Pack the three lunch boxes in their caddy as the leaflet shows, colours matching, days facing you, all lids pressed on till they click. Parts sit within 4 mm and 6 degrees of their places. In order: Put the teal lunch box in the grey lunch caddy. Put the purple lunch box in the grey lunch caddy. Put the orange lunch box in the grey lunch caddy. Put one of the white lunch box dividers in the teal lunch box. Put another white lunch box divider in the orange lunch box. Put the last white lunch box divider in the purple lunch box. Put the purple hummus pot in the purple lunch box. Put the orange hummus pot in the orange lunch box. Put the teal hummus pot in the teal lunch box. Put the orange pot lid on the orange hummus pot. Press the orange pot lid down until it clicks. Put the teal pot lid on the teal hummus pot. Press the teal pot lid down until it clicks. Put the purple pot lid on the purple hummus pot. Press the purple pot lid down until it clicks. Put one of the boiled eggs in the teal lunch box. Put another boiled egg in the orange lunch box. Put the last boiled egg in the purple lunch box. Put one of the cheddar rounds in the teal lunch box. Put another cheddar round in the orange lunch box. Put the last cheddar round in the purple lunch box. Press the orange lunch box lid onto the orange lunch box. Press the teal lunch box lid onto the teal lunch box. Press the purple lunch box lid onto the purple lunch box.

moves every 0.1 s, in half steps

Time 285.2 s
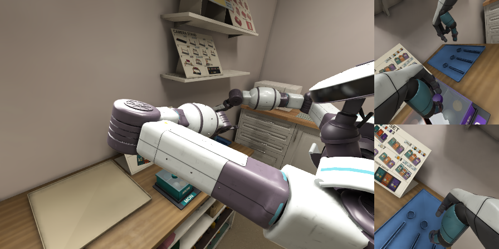C524 R554617522500600500423500564026t521526653i522590655m508554593e688558488 L535628455501600500542500409020t521464653i534424655m509422654e470546347

L498510500
L500508500
L502506500
L502506500
L500506500
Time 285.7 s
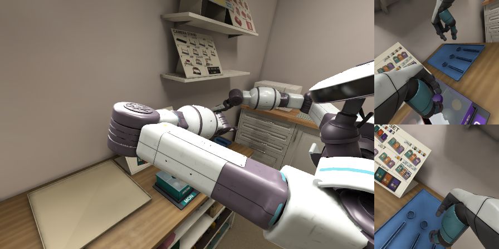C524 R554617522500600500423500564026t521526653i522590655m508554593e688558488 L535630455501600500542500409020t521463653i534424655m509422654e469547347

L500506500
L500508500e504496504
L500512500e504498504
Re500500500 L500514500e502508504
L498514500e500510502
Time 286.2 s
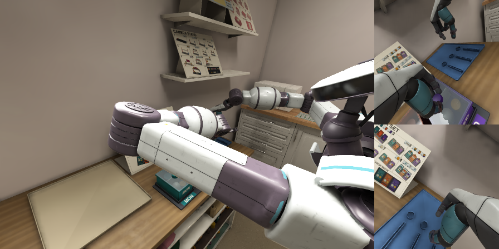C524 R554617522500600500423500564026t521526653i522590655m508554593e688557488 L535632455501600500542500409020t521463653i534424655m509422654e470547348

L498518498
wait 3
L498516500
hold
hold
L498510500t500495499i500503499m500502499
L498502500t500501500i500501500m500501500
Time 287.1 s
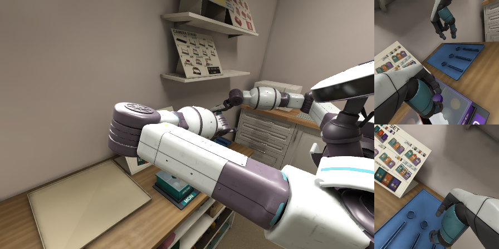C524 R555617522500600500423500564026t521526653i522590655m508554593e688558488 L535632455501600500542499409020t521463653i534423655m509422654e469548348

L498500500i500499500m500499500
hold
L498498500t500501500i500498500m500498500
L500496500m500498500
L500492500t500505500i499494500m500495500
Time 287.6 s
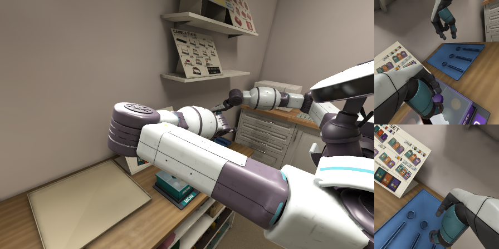C524 R554617522500600500423500564026t521526653i522590655m508554593e688558488 L535631455501600500542500409025t521466654i534421655m509420654e469548348

L500486500t500507500i500491500m500492500
L498470500i500492500
L496452496t500499500i500500499m500500501e501466490
Re500496502 L488440485t500500499i500499500m500499501e497458474
L477436471t500504500i500496500m500496500e491456455
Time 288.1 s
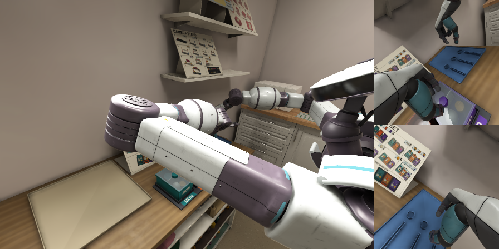C524 R554617522500600500423500564026t521526653i522590655m508554593e688557488 L533621454501600501542500409036t522470653i534414654m509414655e469541344

L463428454t500508500i500491500m500491499
L454414445t500510500i500490500m500490500
L446420436
L445436432i500496500e480472399
L441458431t500502500e482484400
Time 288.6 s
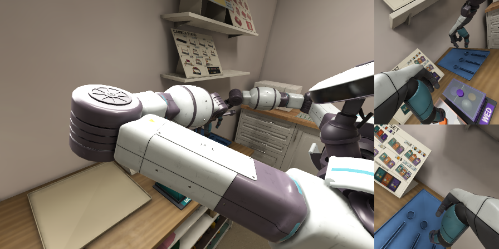C524 R554617522500600500423500564026t521526653i522590655m508554593e688558488 L522602438501600501542501409058t521481653i534402655m509403655e464532321

L441476433e484496402
L450494442e486510418
L462500456e491510437
L475512473e494510461
L485520486
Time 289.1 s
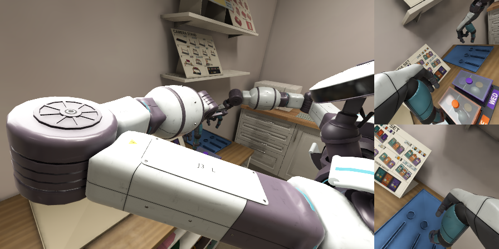C524 R554617522500600500423500564026t521526653i522590655m508554593e688557488 L510600424501600501542500409060t521482653i534402655m509402655e461534301

L494516495
hold
hold
hold
hold
